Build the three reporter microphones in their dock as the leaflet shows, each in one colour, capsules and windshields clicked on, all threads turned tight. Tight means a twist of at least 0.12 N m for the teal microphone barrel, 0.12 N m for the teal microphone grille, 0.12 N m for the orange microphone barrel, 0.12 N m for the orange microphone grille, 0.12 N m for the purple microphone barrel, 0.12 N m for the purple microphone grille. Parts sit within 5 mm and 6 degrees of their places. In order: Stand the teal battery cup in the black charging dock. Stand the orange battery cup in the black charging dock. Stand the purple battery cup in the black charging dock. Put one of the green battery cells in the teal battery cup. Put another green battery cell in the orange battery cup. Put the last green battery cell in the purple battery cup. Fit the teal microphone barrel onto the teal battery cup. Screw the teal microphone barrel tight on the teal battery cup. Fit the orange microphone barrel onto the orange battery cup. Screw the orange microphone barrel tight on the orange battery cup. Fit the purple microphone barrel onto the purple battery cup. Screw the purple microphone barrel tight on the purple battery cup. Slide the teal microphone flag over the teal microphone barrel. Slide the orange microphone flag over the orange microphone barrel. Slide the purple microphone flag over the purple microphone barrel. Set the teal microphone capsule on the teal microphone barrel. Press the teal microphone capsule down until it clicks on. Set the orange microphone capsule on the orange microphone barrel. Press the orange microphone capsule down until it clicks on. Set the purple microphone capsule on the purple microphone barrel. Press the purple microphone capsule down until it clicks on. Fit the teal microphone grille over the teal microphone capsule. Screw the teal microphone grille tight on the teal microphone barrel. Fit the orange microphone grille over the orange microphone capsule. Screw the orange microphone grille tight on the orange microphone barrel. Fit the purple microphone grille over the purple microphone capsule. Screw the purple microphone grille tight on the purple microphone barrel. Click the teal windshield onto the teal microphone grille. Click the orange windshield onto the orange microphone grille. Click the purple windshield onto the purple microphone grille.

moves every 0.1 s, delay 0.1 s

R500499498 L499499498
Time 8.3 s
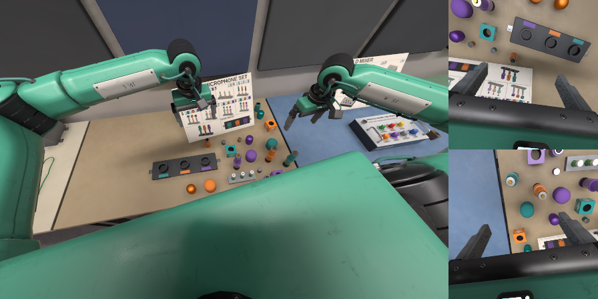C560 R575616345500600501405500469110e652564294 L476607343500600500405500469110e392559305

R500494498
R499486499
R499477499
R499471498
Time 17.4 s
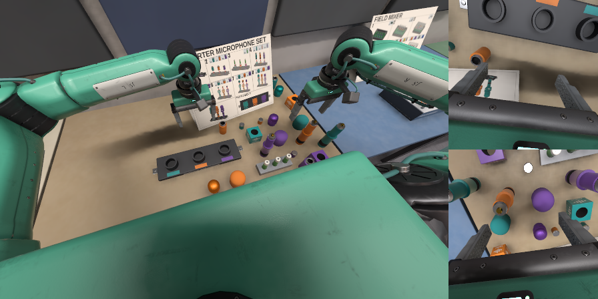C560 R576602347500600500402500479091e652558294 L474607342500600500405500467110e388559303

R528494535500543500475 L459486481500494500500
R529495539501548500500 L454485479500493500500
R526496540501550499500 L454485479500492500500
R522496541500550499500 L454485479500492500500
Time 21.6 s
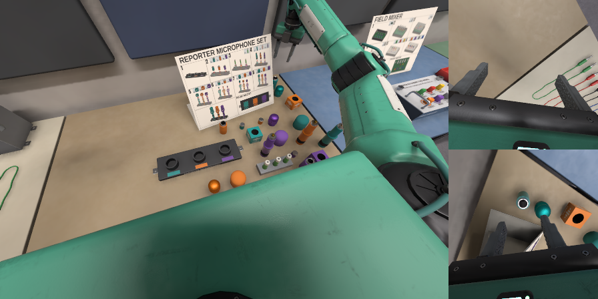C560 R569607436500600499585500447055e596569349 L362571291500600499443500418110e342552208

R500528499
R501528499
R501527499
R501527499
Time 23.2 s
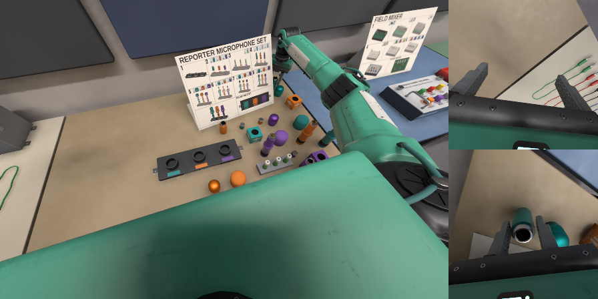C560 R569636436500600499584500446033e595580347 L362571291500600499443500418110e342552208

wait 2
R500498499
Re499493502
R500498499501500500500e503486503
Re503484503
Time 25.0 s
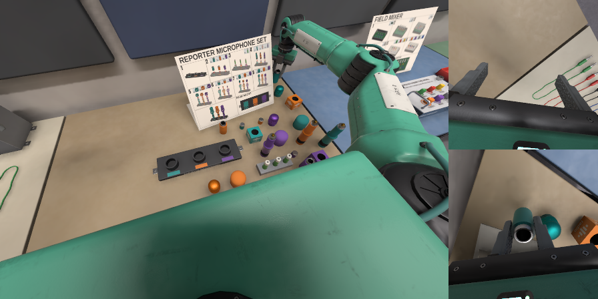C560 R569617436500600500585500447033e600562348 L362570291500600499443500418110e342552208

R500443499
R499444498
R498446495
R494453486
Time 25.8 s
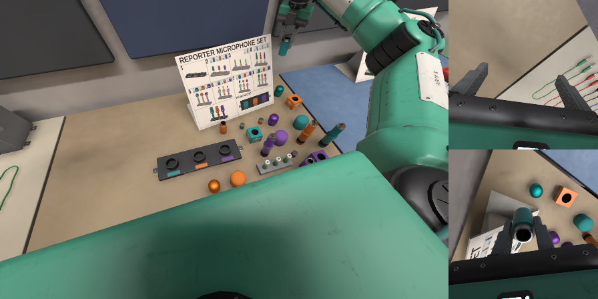C560 R560584419500600501586500449033e610549343 L362570291500600499443500418110e342552209

R472509452499498501500
R471513453499498500500e513506492
R470514453499497500500e510504494 Le501496500
R469514454
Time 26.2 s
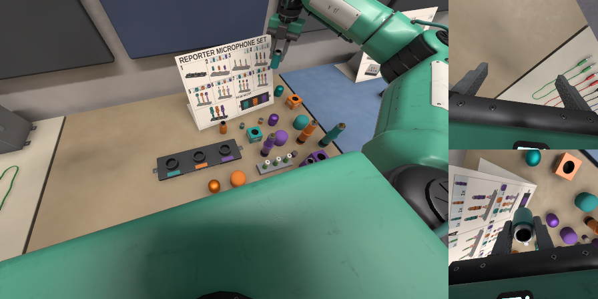C560 R549588401501600501588500452033e617552339 L362571291500600499443500418110e342551208

R469514454499498501500
R468514456499497501500
R466514457
R464514457499498500500
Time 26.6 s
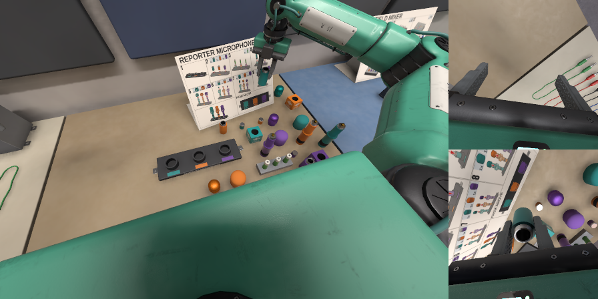C560 R536594382500600500589500455033e617555339 L362570291500600499443500418110e342551208

R464513458499497500500
R464513459
R463513460500498500500
R462513461500497500500e473505515
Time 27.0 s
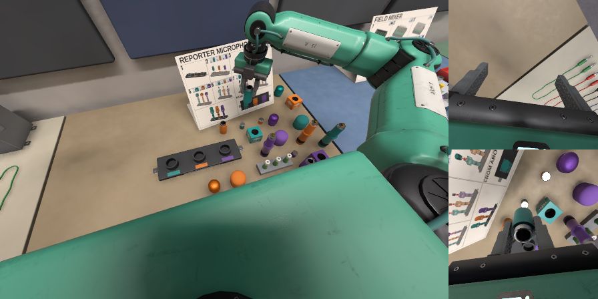C560 R517601361501600500591499458033e609557344 L362570291500600499443500418110e342551208

R462512462500497501500e470504515
R461512463500498501500e467505515
R460513464499498500500e461507516 Le500500501
R459513465499497500500
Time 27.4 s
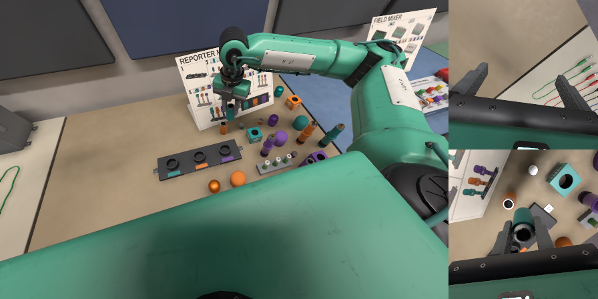C560 R502607347500600500592500461033e594560351 L362572292500600500443500418110e342551208

R459513466500497500500
R458511468
R458512468500498501500
R457512469500497501500
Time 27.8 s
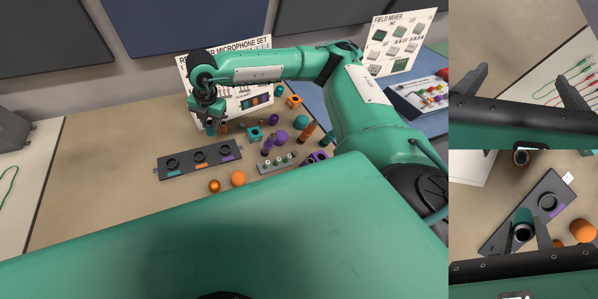C560 R484612333500600499593500464033e573564356 L362571291500600499443500418110e342551208

R456512470501497500500
R456512472501498500500
R456512473500498501500
R458511475500498501500
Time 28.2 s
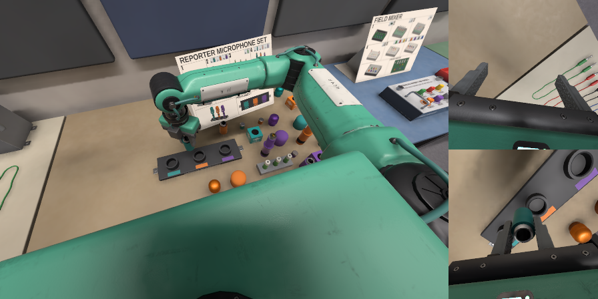C560 R464618320501600500595499468033e550568355 L362571291500600499443500418110e343551208

R462510478500498501500e455503492
R472506485e468501493
R484503491500499500500
R494501496
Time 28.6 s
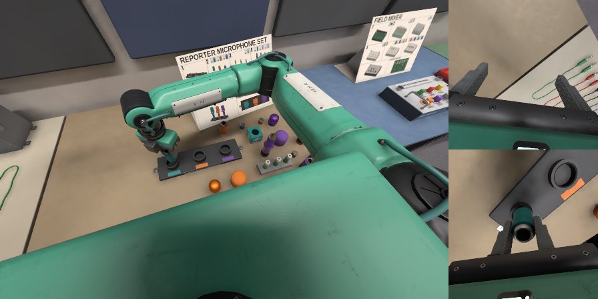C560 R451621313501600499595499470033e535569352 L363571292500600500443500418110e343551208

hold
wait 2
R501499499
hold
R501501498
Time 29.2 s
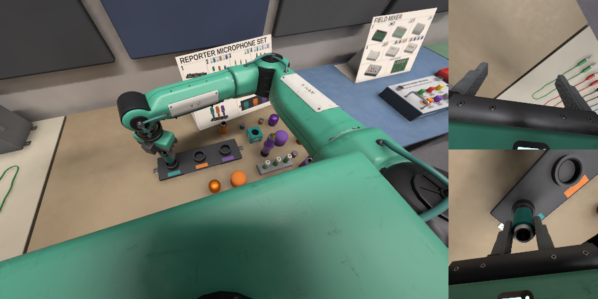C560 R450621313500600499595499470033e534569352 L363571292500600500443500418110e343551208

R500506495501500501500
R500510495
R500512497
R501513499
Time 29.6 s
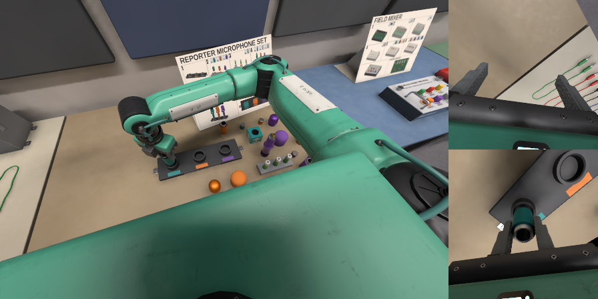C560 R450625311500600500595500470033e534571352 L362571292500600500443500418110e343551208

R502514500
R501512500
R501508500
R501504499
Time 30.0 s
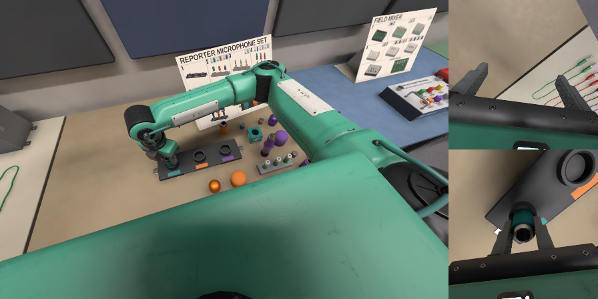C560 R450631311500600500595500470033e534574351 L362571292500600500443500418110e343551208

hold
hold
R501499499
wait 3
R501499500500500500516
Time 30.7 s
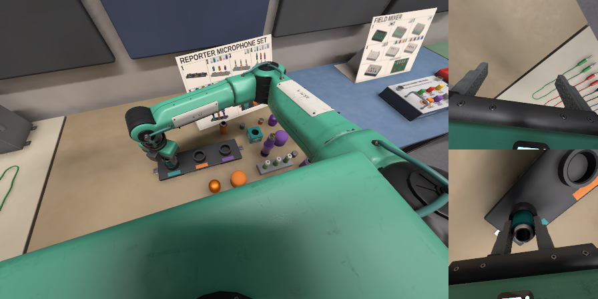C560 R450631311500600500595500470033e534574351 L362571292500600500443500418110e343551208

hold
hold
hold
R501496499
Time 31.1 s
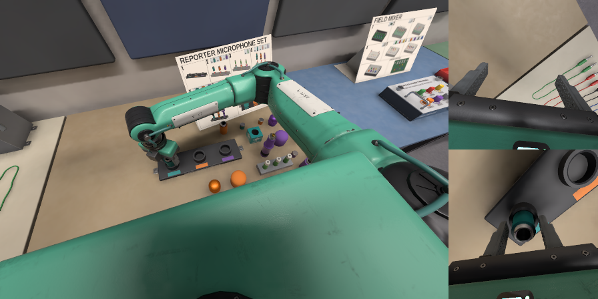C560 R450631311500600500595500470049e534574351 L362571292500600500443500418110e343551208

R501488499
R502478499
R504468501
R508467506500500500506
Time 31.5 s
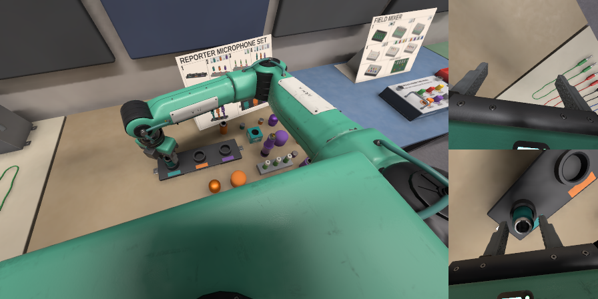C560 R451620312500600500595500470051e534570352 L363571292500600500443500418110e343551208

R518477513500499500500
R528489522500498500500
R535498530
R539502533500498500500
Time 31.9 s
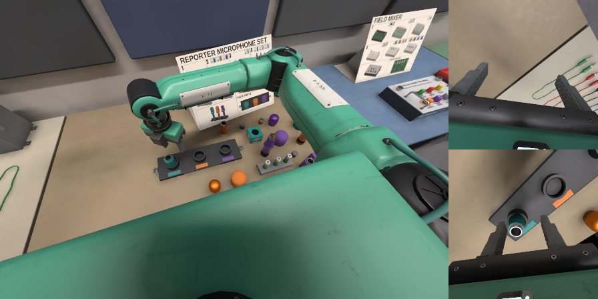C560 R463617323500600500596501472055e547566355 L363571292500600500443500418110e342551208

R540504533500498500500
R540505533500498500500
R540505534500498500500
R540505534500498500500
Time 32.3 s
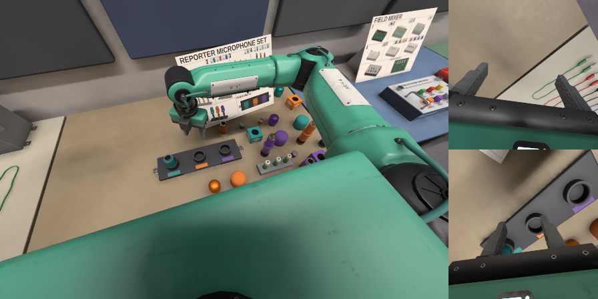C560 R478619337499600500597501475055e569567356 L362571291500600500443500418110e342551208

R540505534
R539505533500499500500
R536505530500498500500
R530504524
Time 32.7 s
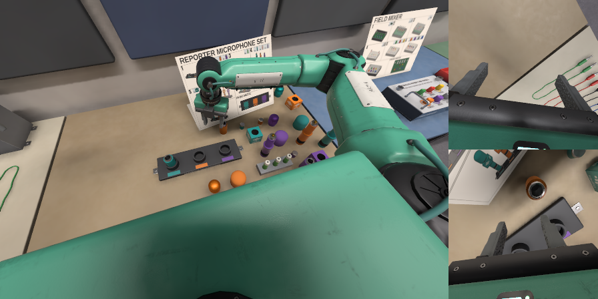C560 R494621351499600500597501478055e587567352 L362571291500600500443500418110e342551208

R520503516500499500500
R511502509
R505500504
hold
